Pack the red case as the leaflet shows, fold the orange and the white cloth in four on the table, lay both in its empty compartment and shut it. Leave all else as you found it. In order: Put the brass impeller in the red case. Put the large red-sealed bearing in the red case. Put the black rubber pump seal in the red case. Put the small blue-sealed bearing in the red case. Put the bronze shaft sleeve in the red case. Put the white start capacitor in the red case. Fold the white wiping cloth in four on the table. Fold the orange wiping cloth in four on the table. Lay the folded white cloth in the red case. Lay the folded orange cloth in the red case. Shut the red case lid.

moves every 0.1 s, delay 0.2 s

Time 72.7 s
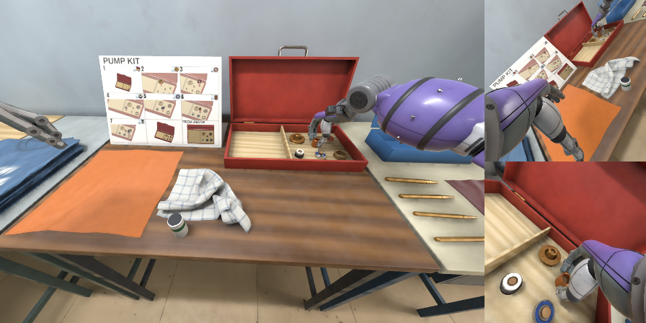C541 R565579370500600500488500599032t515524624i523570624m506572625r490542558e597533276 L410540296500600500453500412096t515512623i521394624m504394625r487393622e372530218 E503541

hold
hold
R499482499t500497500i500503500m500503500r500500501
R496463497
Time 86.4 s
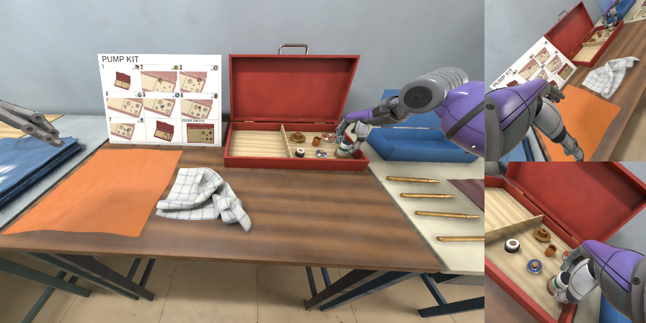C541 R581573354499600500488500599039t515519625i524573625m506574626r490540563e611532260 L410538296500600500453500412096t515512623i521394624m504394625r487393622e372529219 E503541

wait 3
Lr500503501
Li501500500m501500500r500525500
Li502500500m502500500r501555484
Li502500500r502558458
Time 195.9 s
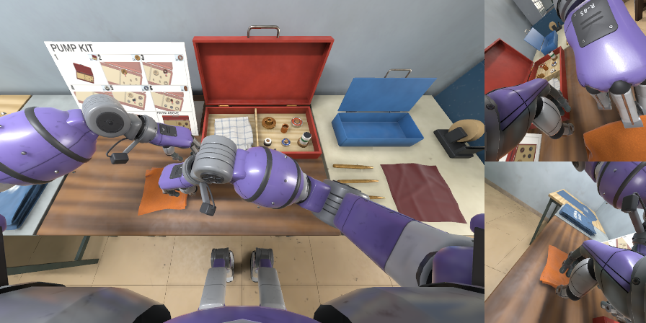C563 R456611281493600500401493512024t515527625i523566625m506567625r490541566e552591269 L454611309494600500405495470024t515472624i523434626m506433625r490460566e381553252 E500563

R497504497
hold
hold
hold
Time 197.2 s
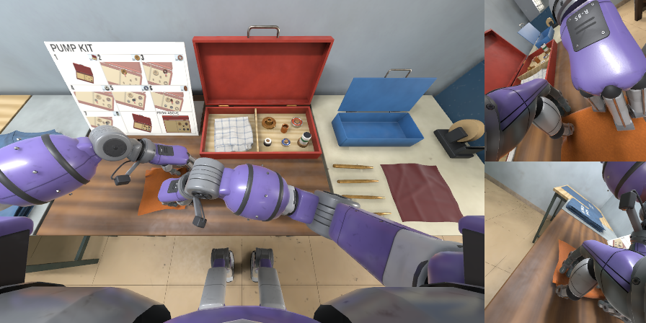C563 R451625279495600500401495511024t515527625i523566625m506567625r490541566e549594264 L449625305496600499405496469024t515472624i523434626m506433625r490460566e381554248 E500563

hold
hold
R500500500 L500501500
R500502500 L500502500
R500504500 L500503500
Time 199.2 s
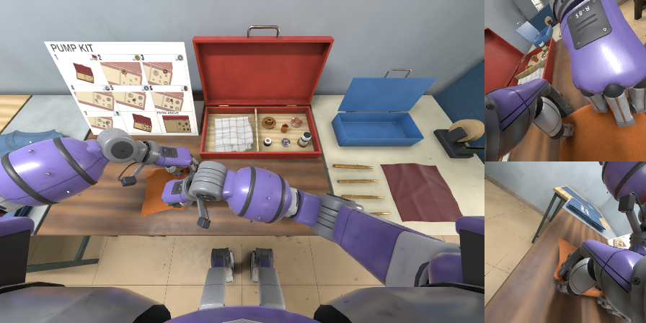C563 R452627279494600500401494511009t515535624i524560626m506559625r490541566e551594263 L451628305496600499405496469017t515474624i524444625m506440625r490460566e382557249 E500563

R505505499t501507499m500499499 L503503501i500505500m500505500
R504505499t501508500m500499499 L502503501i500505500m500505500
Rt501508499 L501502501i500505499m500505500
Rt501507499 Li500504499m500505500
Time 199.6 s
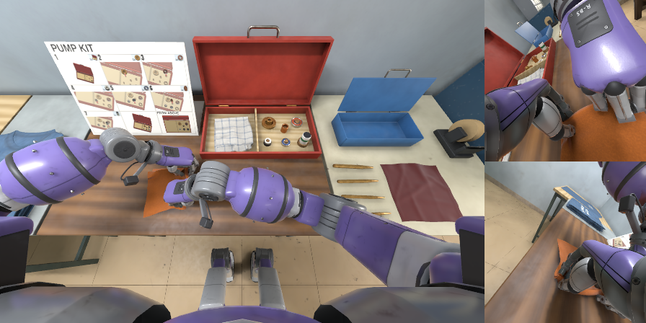C563 R454627279494600500401494511007t514538625i524561626m507559626r490541566e552594263 L452628306496600499405496469014t516476625i524448626m506446625r490460566e382558249 E500563

Rt501506498i500495499m500496499 Lt500495500i500501500m500501500
Rt502512496i499492498m499493497r500500498 Lt500488498i499503499m500503498r500500499
Rt502517493i498490497m499490496r500500497 Lt501480496i497507497m499506496r500500497
Rt503518492i498490496m499489495r500500497 Lt501477494i497508497m499508496
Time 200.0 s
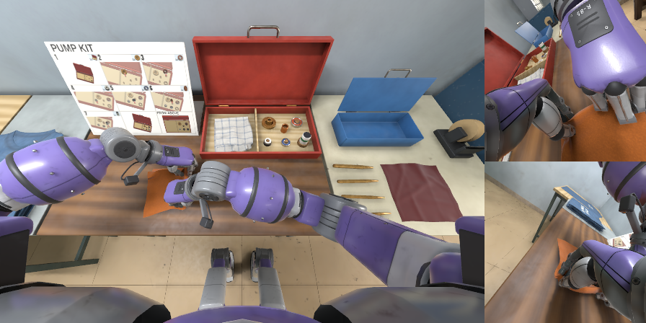C563 R454627279494600500401494511003t514542625i524561626m507560626r490541566e552594263 L452628306496600499405496469010t516476625i524452625m506450626r490460566e383558249 E500563

Rr500500497 Li498507497r500500497
Ri499492497r500500497 Lr500500497
Rr500500497 Li497508497m500507497
R502498499r500500497 L499496501t500482495r500500497
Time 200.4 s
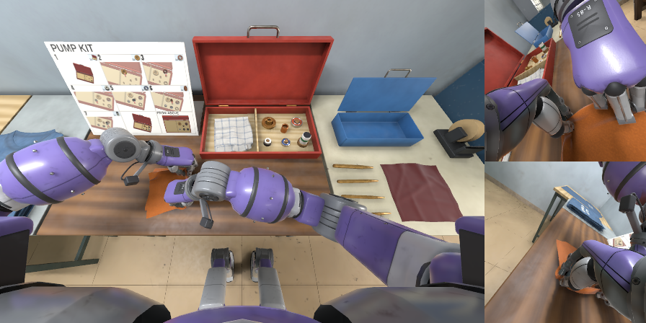C563 R454627279494600500401494511000t514544624i523558625m506559626r490541562e552594263 L452628306496600499405496469001t517469624i524454624m506453624r490460562e382558249 E500563

R502486499r500501497 L499485500m499508496
R500478500t503516493 L500477501t500481494r500499497
R499479500r500501498 L500479500
R499485500r500501498 L500486500r500499498
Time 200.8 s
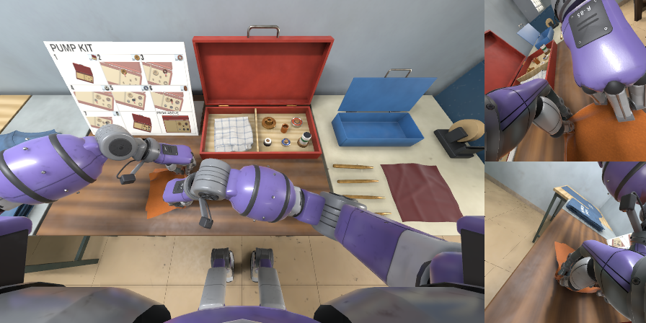C563 R455623279495600500401495511000t514544624i524558625m506559625r490541558e552594264 L452623306496600499405496469000t516469624i523454624m506454624r490460559e382556249 E500563

R500493500 L500494500r500499498
Rr500501499
L500500500r500499499
hold
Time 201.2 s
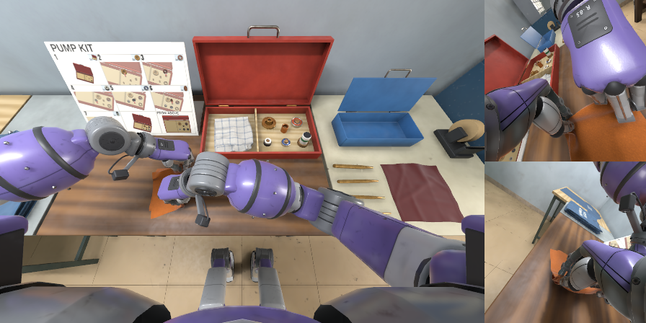C563 R454618279495600500401495511000t514544624i524558625m506558625r490543556e551593266 L452618306497600499405497469000t516469624i523454624m506454624r490458556e380553249 E500563

hold
R500484500500501500500 L500483500500501500500
R499467500500503499500 L500466499500502500500
R498460499500503498500 L501460499500502499500
R499460499499503498500 L501460499500503499500
R499460499499503499500 L501460499500503499500
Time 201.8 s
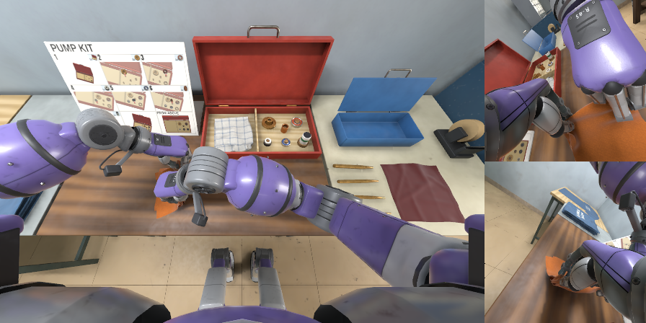C563 R454611279496600500401496513000t514544624i524558625m506558625r490543556e549592268 L452611305496600500404497471000t516469624i523454624m506454624r490457556e379550249 E500563

R498460499500502499500 L501460499500503499500
R498460500500502498500e481479527 L502461499500503499500
R499461502500503498500e487469536 L502462501500503499500
R502467512m500491496e497465537 L504467512500502499500
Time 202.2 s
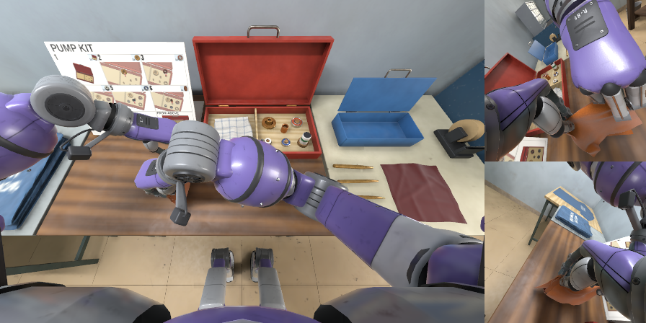C563 R454593278497600500402497517000t514544624i524558625m506558625r490543556e540588274 L452593305498600500403498475000t516469624i523454624m506454624r490457556e377544249 E500563

R504475524500501499500e508465534 L507474524499502499500
R507487534499501499500e519468528 L509486533
R509495539e523476519 L510495538
R510499540 L510500539
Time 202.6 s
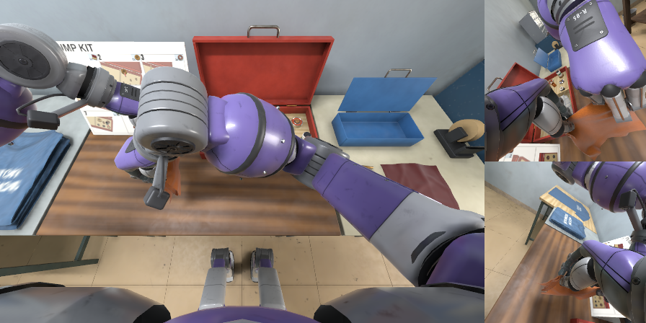C563 R455579283500600500402500520000t514544624i524558625m507558625r490543556e539573290 L454578310499600500402499478000t516469624i523454624m506454624r490457556e379544256 E500563

R510499540 L509499540501500500500
R510500540 L509499540
R510500539 L509499540
R510500540 L509499541
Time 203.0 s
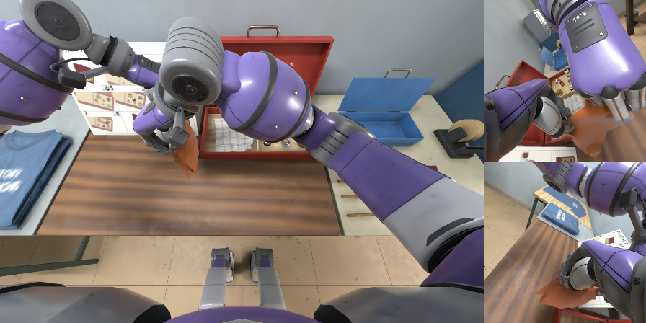C563 R459577301500600499402500521000t514544624i524558625m507558625r490543556e547566295 L458577327500600500402500479000t516469624i523454624m506454624r490457556e389550271 E500563

R509500539 L509499540
R509500540 L510500540
R510501539 L509501538e526491525
R510508535501500503500 L509507535501500503500
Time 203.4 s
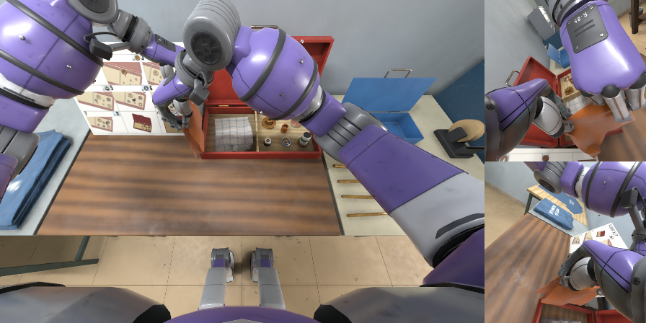C563 R463577318500600499402500521000t514544624i524558625m507558625r490543556e550562297 L463577345500600500402500479000t516469624i523454624m506454624r490457556e401551284 E500563

R510517529501500507500 L509515530501500506500
R512528517500501510500 L512527518501500510500
R515533505500501512500 L515534506501499513500
R522533499501500512500e526533473 L522534501501499512500
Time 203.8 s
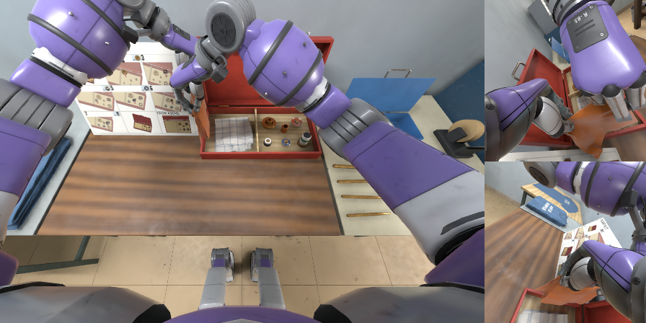C563 R467581334495600500402495521000t514544624i524558625m507558625r490543556e553562297 L467580360496600499402496479000t516469624i523454624m506454624r490457556e414548295 E500563

R529530499501500510500e527528472 L529529500501500510500
R532529499500500508500 L532527500500500508500
R532528500500500506500 L531528501500500506500
R530528500500500501500 L529529500501500502500
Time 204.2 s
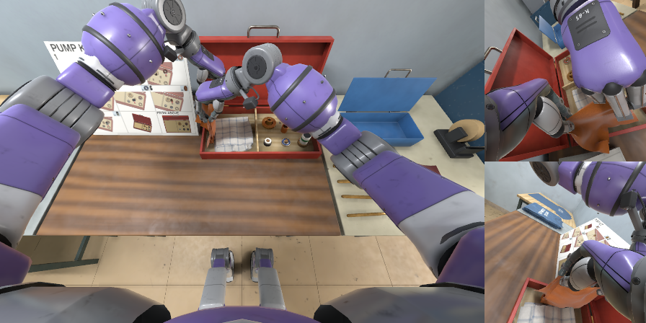C563 R476594335479598500404479521000t514544624i524558625m507558625r490543556e563574287 L475594362479598500405479479000t516469624i523454624m506454624r490457556e423550298 E500563

R529529500500500497500 L529529500501500498500
R527529499500500496500 L528529500501500496500
R526528499499500496500 L527528500500500495500
R525526500499500494500 L525526500500500494500
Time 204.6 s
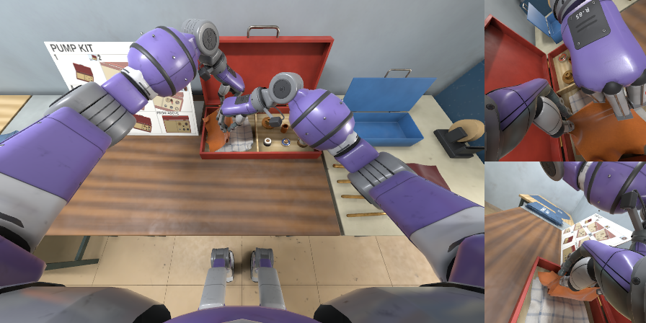C563 R489607335476597500405476521000t514544624i524558625m507558625r490543556e573579279 L488607362475597500405475479000t516469624i523454624m506454624r490457556e435555300 E500563

R522522500500500492500 L521521501501500493500
R517517500500500492500 L516516501501500493500
R511511500500500494500 L511511500501500494500
R506505500 L506506500500500496500
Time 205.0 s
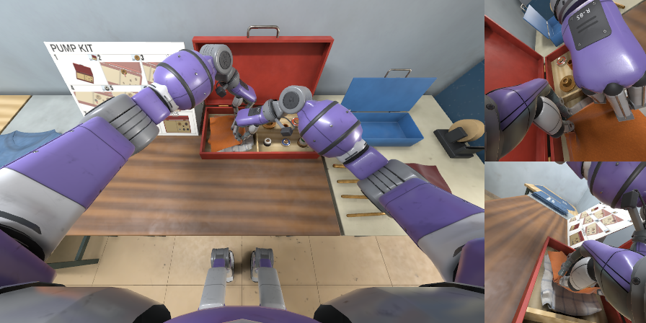C563 R500618335484599500403484521000t514544624i524558625m507558625r490543556e577580275 L499618362483599500404484479000t516469624i523454624m506454624r490457556e443560299 E500563

L502502500500500498500
hold
hold
hold
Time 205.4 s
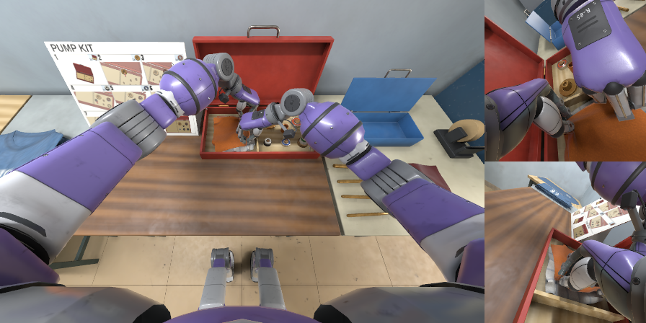C563 R504621335489599500403489521000t514544624i524558625m507558626r490543556e578579275 L503621362489599500403490479000t516469624i523454624m506454624r490457556e445562298 E500563

Rt502509496i499496498m499494497r500499502 Lt500486496i500502499m500501498r500500502
Rt501496500i500502500m499501499r500499505 Lt499495498i501491501m501490500r500502506
Rt501487501i500506501m500505500r500496507 Lt499501500i501485502m501483501r500501507
Rt501485501i500507501m500506500r500498508 Lt498503500i501483500m500484501r500501506
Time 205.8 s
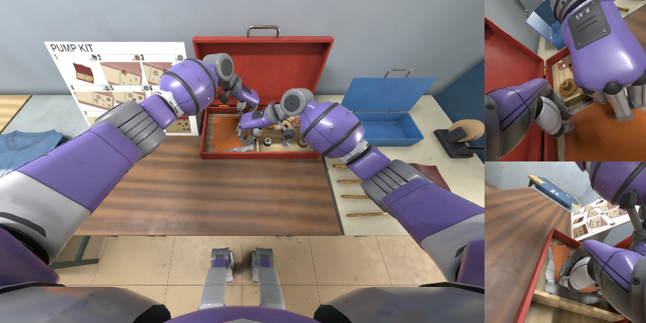C563 R504621335489599500403489521000t514543624i524558624m507558625r490542557e578579275 L503621362490599500403490479001t516469624i523453624m506452624r490458557e445562298 E500563

Li500488500m500490501r500501505
Rt500495500i500502500 Li500495499m500497500
Rt500499500 Lt500501500i500499500
hold
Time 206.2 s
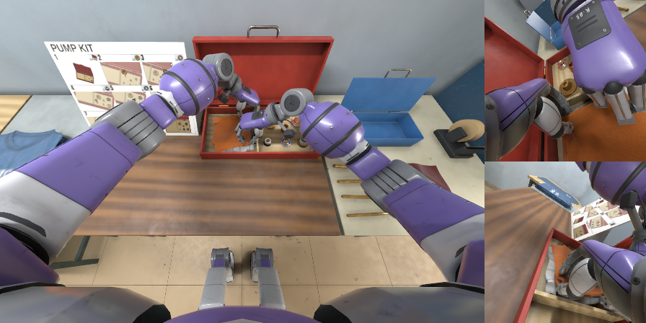C563 R504621335489599500403489521020t515529625i524565625m506564625r490540566e578579275 L503621362489599500403490479020t515470624i524436625m506436625r490460565e445562298 E500563

hold
R501480499 L500480500
R505461498 L500460500t501496500i499502500m500501500r500500499e487485507
R516457494500501499500 L499449501t501492498i499504499m500504499r500500497e486479509
R525466488499504499500 L499453500500498500500t501490498i499505499m500505499
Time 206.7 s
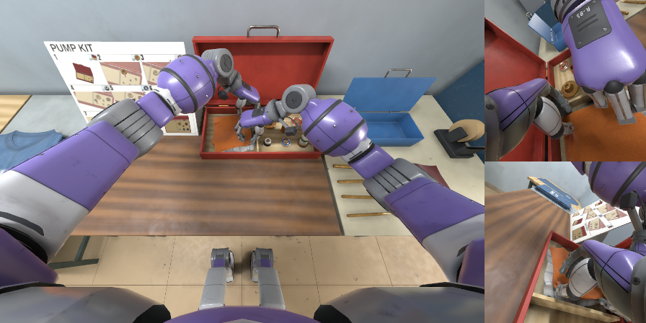C563 R504615335489599500403489521021t515529625i524565625m506565625r490540566e579578275 L503615362490599500403490479020t515471624i524435625m506436625r490460566e444561298 E500563

R529475486499510499500 L499460501501492499500t500503501i501499501m500499501r500500501
R531485485499515499500 L499470500502487498500i501497501m500497501
R536490484499516498500 L498473501503484497500
R543491481499516498500 L498471501503483497500r500500501
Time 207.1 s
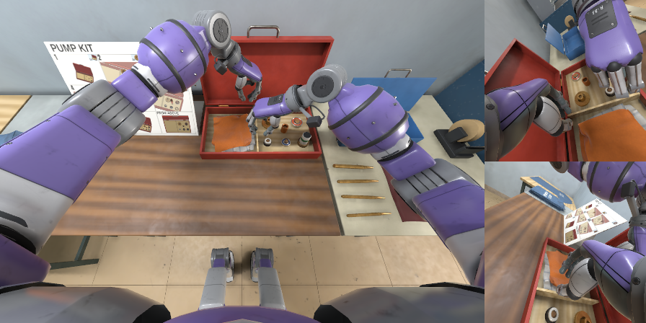C563 R515602330491600501406491532021t515529625i524565625m506565625r490540566e589573272 L502596362490600501405491470013t516466624i524438625m506438625r490460564e438554301 E500563

R546491479499516498500 L498468501503483497500
R548491478499516498500 L498466501503483497500
R547491479499516498500 L498466500503483497500
R546491480498516498500 L497466501503484497500
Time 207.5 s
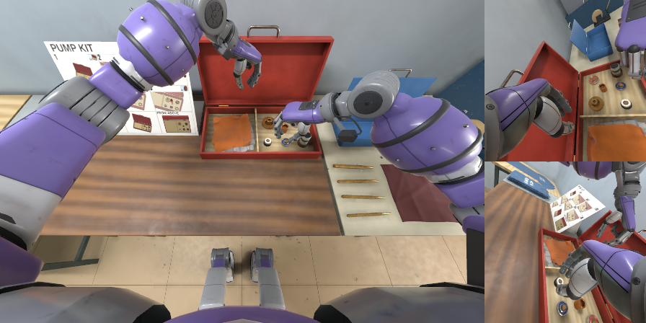C563 R534597321494600502416494554021t515529625i524565625m506565625r490540566e605567258 L502583363494600504415497447019t515470625i524436626m506436625r490460566e431552300 E500563

R542492481498514498500 L498470502502485497500
R538493482499512499500 L500476503502486498500
R534493484500511499500 L501478504503488498500e501489504
R530493486499510498500e506400495 L502482505502489498500
